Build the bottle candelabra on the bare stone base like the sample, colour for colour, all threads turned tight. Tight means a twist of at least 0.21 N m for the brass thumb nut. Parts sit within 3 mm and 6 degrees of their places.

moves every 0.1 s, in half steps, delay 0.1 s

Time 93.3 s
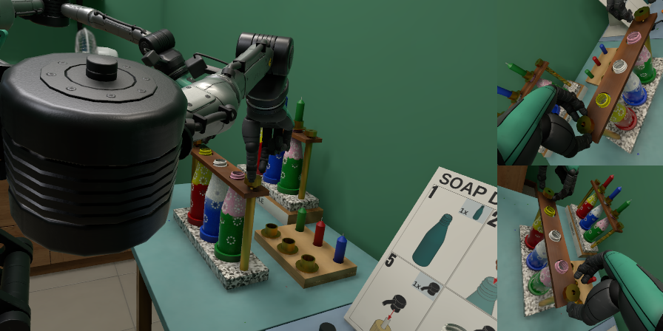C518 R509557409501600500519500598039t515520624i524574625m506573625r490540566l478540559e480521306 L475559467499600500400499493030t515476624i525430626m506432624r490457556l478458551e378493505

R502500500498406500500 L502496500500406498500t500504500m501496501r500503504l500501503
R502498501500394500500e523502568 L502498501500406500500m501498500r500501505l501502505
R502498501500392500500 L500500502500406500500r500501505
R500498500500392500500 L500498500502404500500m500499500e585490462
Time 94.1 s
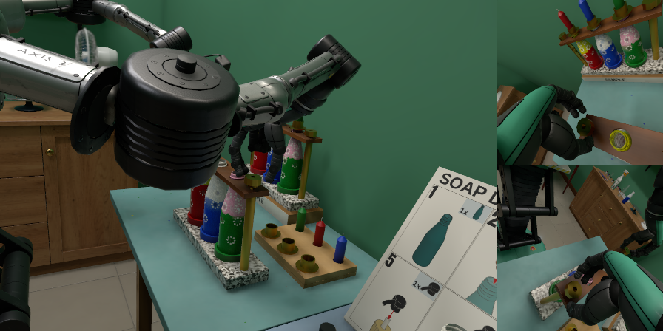C518 R509557409500600501405499532039t515520624i524574625m506573625r490540566l478540559e487518340 L476558467500600499485499401039t515481624i524426626m506426625r490460566l478461559e407491492

R500498500498392499500e498424585 L498500499500406502500e558468442
R502498500498392499500e490416577 L498498500500406500500e552458442
R501496498498416499500e489430556 L500494500500426500500e536466452
R503500495498458499500 L500496500500464500500
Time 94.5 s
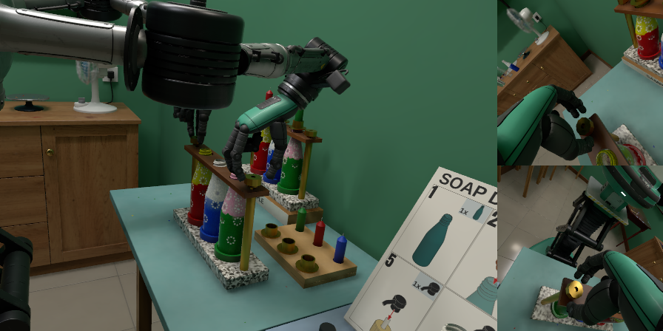C518 R509557409500600501409500458039t515520624i524574625m506573625r490540566l478540559e486502355 L476558467500600500549500413039t515481624i524426626m506426625r490460566l478461560e417484481

L500496500500490500500
R500502498500500500500
L500500498
hold
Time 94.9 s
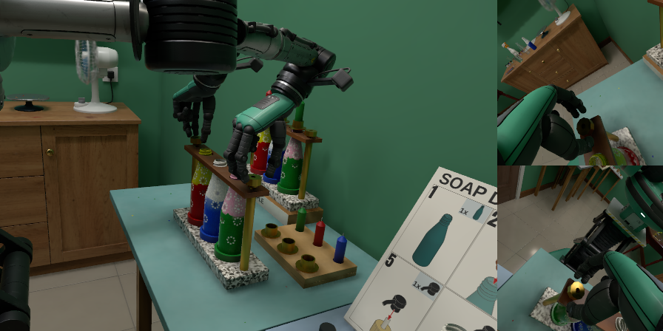C518 R509557408500600500414500449039t515520624i524574625m506573625r490540566l478540559e486501355 L476558467500600500558500418039t515481624i524426626m506426625r490460566l478461560e418484480

R498502500500502500500t500506500i500494500m500495500 L498504499500504500500t500494500i500506500m500505500
R492510502500504500500i500490500 L495512497500506500500t500489500m500510500
R490512502500512500500i500495500m500495500 L495512497500512500500t500495500i500506500m500505500
R494508501500520500500t500505500i500495500m500495500 L498506499500520500500t500496500i500506500m500505500
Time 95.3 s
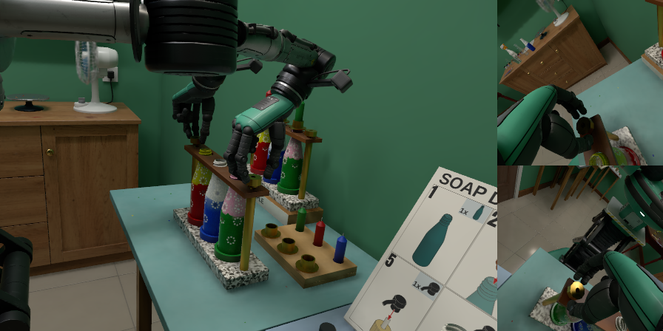C518 R508559409500600500413500451029t515525624i524567626m506569625r490540566l478540559e486502354 L475559466500600500555500416027t515474624i524431626m506433625r490460566l478461560e417484481

R500500500500528500500t500504500i500499500m500495500e503498487 L500500502500528500500t500498499i500502499m500500499
R500498500500536500500t500501500m501500500 L500500500500536500500t501492498i499503499m500503499r500500498l501500498
R500498500500554500500t501506498i499497499m500499499r500500499 L500500500500554500500t501487496i499505498m500505498r500500497e475480516
R498500500500580500500t502512497i499493498m500496498r500500497l500500497 L498500500500580500500t501487496i499506498l501500497
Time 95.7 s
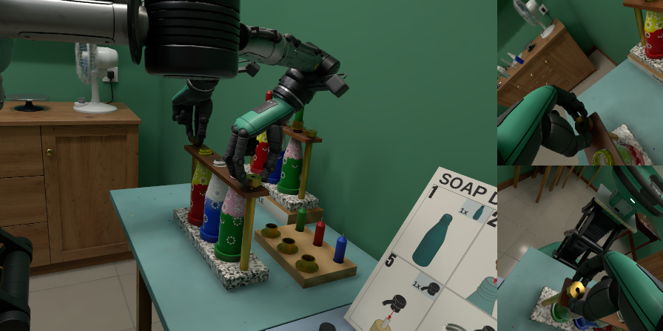C518 R508559409500600500405500467025t514527625i524566626m506566626r490540566l478540559e487502352 L475560466500600500539500408024t515473624i524434625m506434625r490460566l479461559e416483482

R500500498502600500500t502512497l501500497e513502410 L500498502500598500500t500486496i499507498m500506498r500500497e444474539
R500500498502606500500t503513496i499493498m500496498r500500497 L500498502502606500500t500485496i499508498m500506498r500500497l501500498
R498500499502608500500t504515496i499493498m500496498r500500497l501501498 L500498502502608500500l500500498
R498500500500608500500m500495498l501501498e492494391 L500498502500606500500t501484496r500500497l500500498e417498547
